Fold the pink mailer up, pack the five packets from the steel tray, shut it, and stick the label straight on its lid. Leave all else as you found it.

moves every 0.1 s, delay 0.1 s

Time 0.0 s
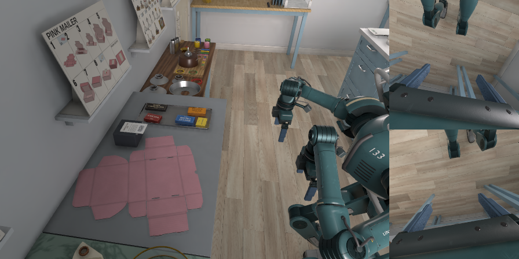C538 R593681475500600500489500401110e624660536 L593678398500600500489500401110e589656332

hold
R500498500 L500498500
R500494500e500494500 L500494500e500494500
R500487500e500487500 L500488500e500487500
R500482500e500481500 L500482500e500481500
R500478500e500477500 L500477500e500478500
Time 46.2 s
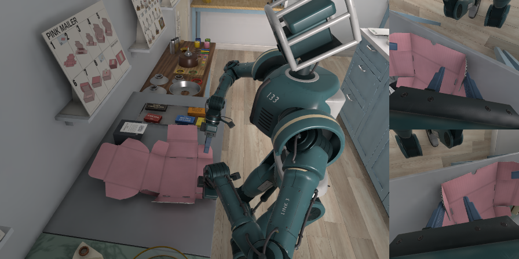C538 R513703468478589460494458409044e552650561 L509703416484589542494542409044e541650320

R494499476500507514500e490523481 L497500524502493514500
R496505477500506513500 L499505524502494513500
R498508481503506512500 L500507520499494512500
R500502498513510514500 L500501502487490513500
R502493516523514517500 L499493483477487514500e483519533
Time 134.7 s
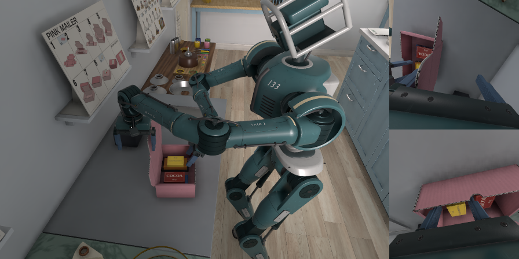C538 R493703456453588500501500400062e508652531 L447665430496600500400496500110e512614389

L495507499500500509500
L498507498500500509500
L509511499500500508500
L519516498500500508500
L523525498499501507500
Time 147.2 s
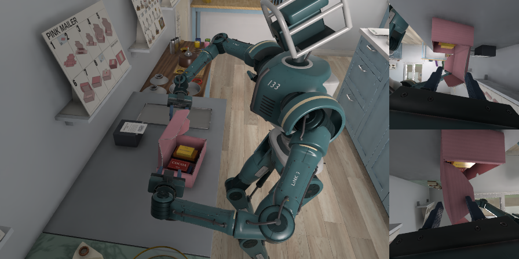C538 R483675488495536407598518501054e537624585 L478675413501536593402483507054e550652345

hold
hold
R498500499 L499500499 B499501499
R495500497 L497500497 B497501497
R493500495500499500500 L496500495500499500500 B494501494
R490500493500498500500 L494500494500498500500 B491501492
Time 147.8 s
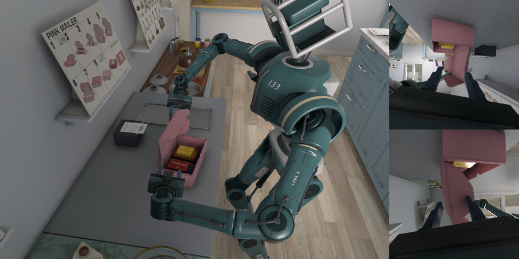C538 R482675488494536407598518501054e537624584 L478675413501536593402483508054e550651345

R488500492500498500500 L493500492500497500500 B489501490
R486500490500498500500 L492500491 B488502488
R484501490500498500500 L491500490500497500500 B486502486
R483501489500498500500 L490500489500497501500 B486502486
R484500490500497500500 L491500489500497500500 B486502486
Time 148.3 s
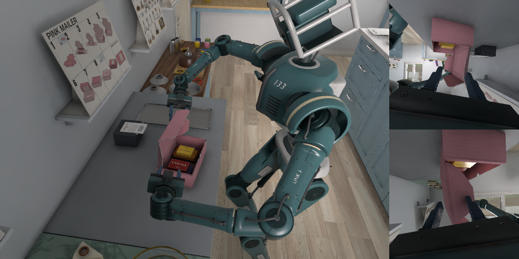C538 R482675488494536407598518501054e540625581 L478675413501536593402483508054e550651347

R484500490 L491500490500497500500 B486502487
R485500490500498500500 L492500491 B487502488
R488500492500498500500 L493500491500498500500 B489502489
R489500493500498500500 L493500493500498500500 B491501491
R492500495 L495500495 B493501493
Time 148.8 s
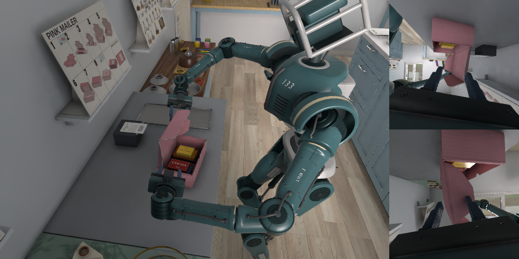C538 R483675488494536407598517501054e545627576 L478675413501536593402483508054e551650350

R495500497 L497500498500499500500 B496501496
hold
hold
hold
hold
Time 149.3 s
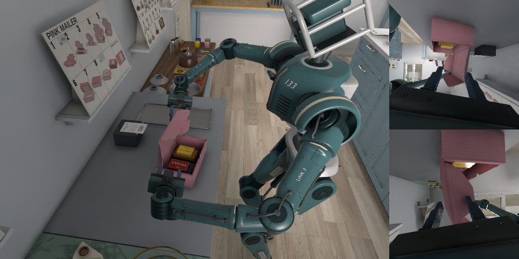C538 R483675488494536407598517501054e546627575 L478675413501536593402483507054e551650351

R499500502500503500500 L486500506500504500500
R499500504500506499500 L471500512500508500500
R498501506500507499500 L466499517499507500500
R498500506500507500500 L467499517498504501500
R499500505500507500500 L470499518496500504500
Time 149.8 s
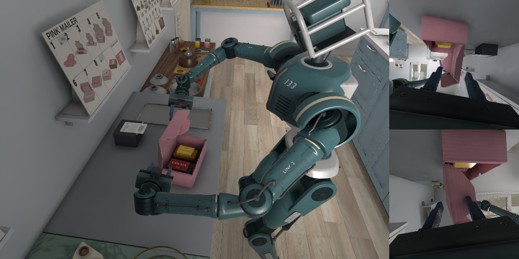C538 R482675489488536408598517494054e548627577 L468675417508536593403483515054e538648364

R498500505500507499500 L474499521495496506500
R498500505500507499500 L488500525497499504500
R499500504500506500500 L503500529499504500500
R500500499500504500500 L510501523501506498500
R501500494 L513502513502506497500
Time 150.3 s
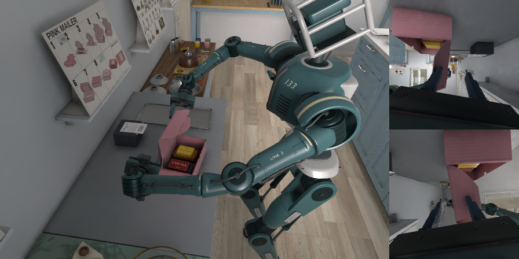C538 R481675492476536410597516481054e552627580 L459675430508541591404479518054e529644378

R501500489 L513502508502507497500
R500500488 L512501509502507497500
R499500489 L510500512502505497500
R498500490 L509500514502504498500e499500503
R496500491 L505499514
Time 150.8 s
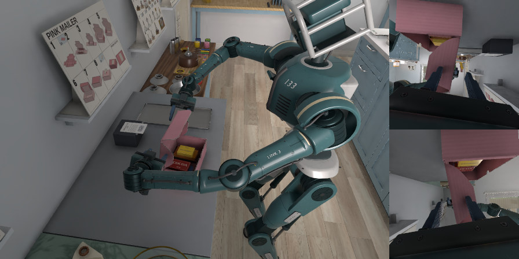C538 R481675487475536410597516480054e551627579 L466676436521537590406483529054e528646382

R496500493 L502499513500501499500
R497500496 L501499509500501499500
L500500504
hold
hold
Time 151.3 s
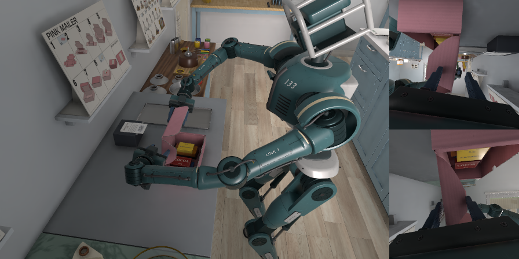C538 R480675485475536410597516480054e548627577 L467675441524536590406484532054e528645383

R500500500500500500532 L497498483500496498500
L493496468500492496500
L493497473500493498500
L495499487500495500500
L495500494499497501500
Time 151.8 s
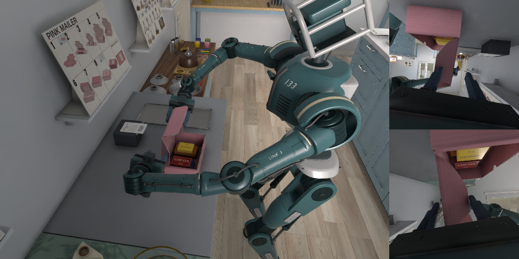C538 R480675484475536410597516480074e548627577 L465674432518535592404487524054e529645378

R501500503 L496500495499498501500
R506499519499499499500 L497500497
R511499538498498498500 L499500498
R508499546498497498500
R503498542499497498500
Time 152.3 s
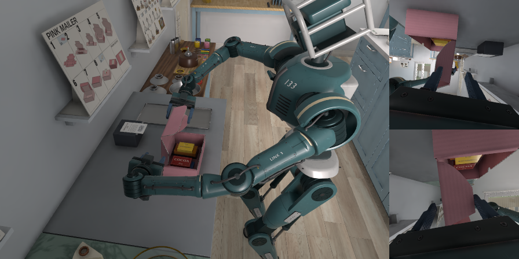C538 R483675493477535409597514481086e553627581 L463674430515536592403486521054e530645377

R500499525
hold
R501500500
hold
R500500500500500500460
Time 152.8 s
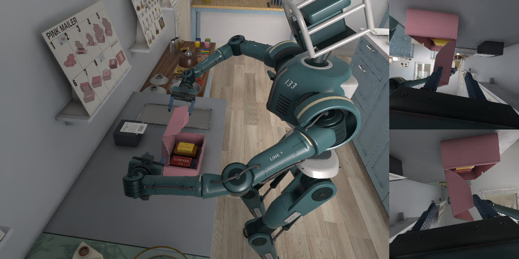C538 R484675504480535408598512484086e558626584 L464674430515536592403486521054e530645377

R499500500500500500460
R500500500500500500460
R500500500
hold
hold
R500500500500500500460
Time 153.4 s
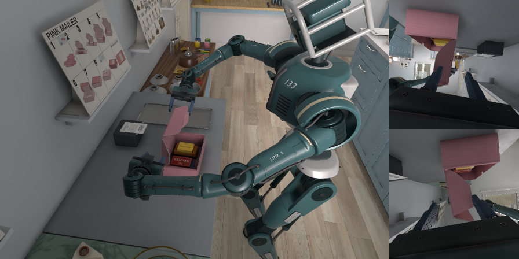C538 R484675505480535408598512484077e558626584 L464674430515536592403486521054e530645377

R500500500500500500462
hold
hold
hold
hold
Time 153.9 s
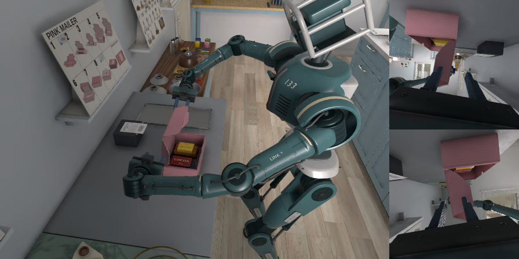C538 R484675505480535408598512484032e558626584 L464674430515536592403486521054e530645377

R500500499 L500500501
R498500492 L503500504501501499500
R495500485499499499500 L506500508501502497500
R495500484 L509501510501502498500
R497500487 L512501512
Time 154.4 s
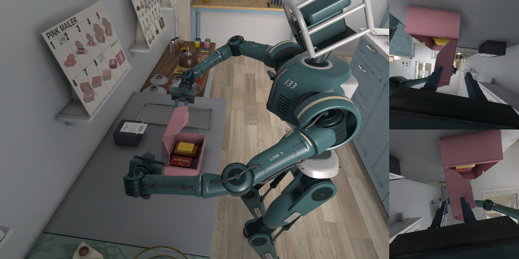C538 R483674501481535408598512484030e555627582 L465674431517535592403488522054e530646377

R498499488 L515501514
R498499487 L515501517
R498500489 L513501519
R498500491 L511501519e505504495
R499500494 L508500517
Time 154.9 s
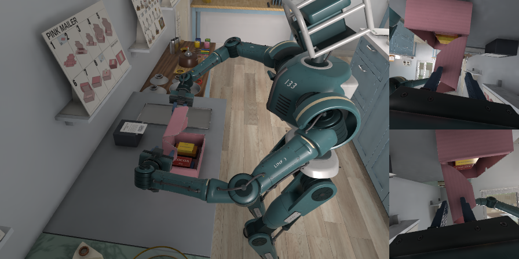C538 R481674494482534408598511484030e552627580 L472675440518535592403488523054e535651372

R500500495 L506500516
R500500497 L505500514
R499500498 L504500512
L502500507
hold
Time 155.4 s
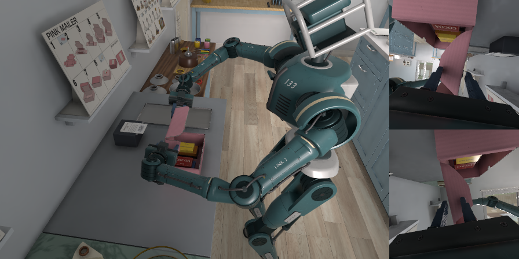C538 R481674492481534408598511484030e551627579 L475675448518535592403488523054e536652372

hold
hold
R505503497504498508524 L502503498499500507500
R509506494508495515500 L505505496498501514500
R511507493509494517500 L506506494498501517500
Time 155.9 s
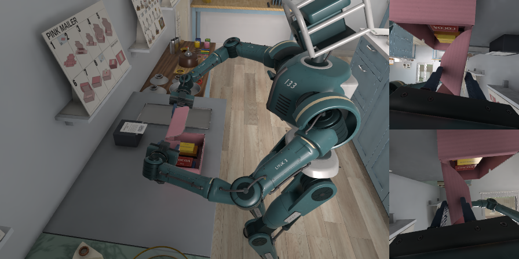C538 R482675491481537409597520487035e551627579 L476676448516537592405481524054e536653371

R511508494509495517500 L506506495498501517500
R511509496509496518500 L507507496498501517500
R511508498509498518500 L508507497498500517500e514503483
R512510498508499518500 L509507498499500517500e515502483
R512511499508499518500 L510508498499501517500
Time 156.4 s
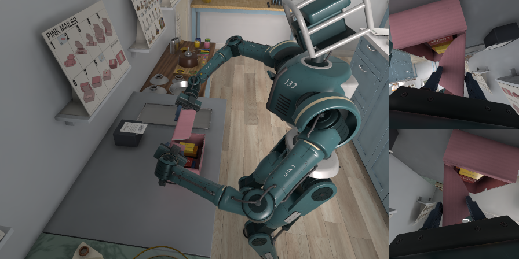C538 R488679489473545415585552500054e554626582 L480679445503544590416453527054e544655362

R512513500508499518500 L509509498498501517500
R511514501508499518500 L508509497498500517500
R511515502507498518500 L508509496499500517500
R510516504506498518500 L508510495499501517500
R510517504506498518500 L507511494499502516500
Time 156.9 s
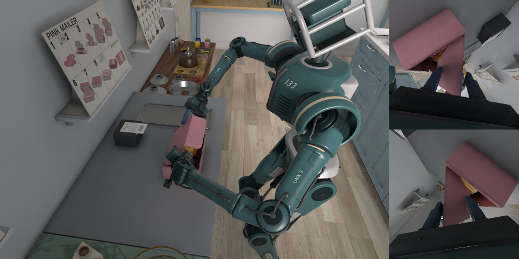C538 R493686489458544421561578511055e560629585 L485684443489546588437429530054e553658355

R509516504506498517500 L506511493499503515500
R505511503504499510500 L503506495500502509500
L501502499
L500501501500500500500
R501505502
hold
